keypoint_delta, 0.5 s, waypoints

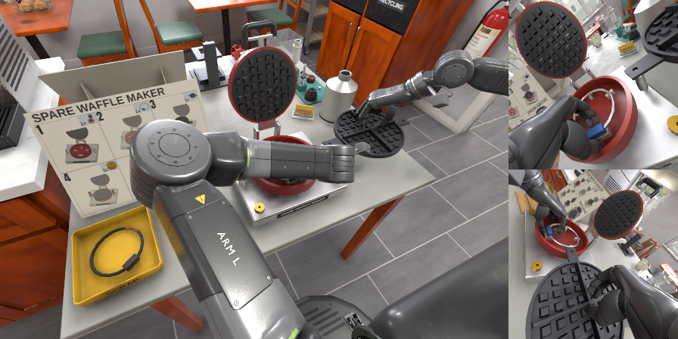R 345 458 547, -3 100 1, -93 -3 38, 15, tips 14 33 124, 23 64 125, 6 62 125, -10 43 56, -22 42 51. L 116 525 417, -4 99 10, 45 11 -89, 25, tips 15 -26 125, 24 -67 126, 6 -66 125, -10 -41 61, -22 -40 54. Base. Camera 1394, 0 77 64, 100 0 0

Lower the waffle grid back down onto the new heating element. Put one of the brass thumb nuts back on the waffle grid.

R500498499486499507514500496t503528488i499488497m499484491r500500500l501499501 L495471497497500504501501496t501500500i500500500m500500500r500501506l501501505 B500500500
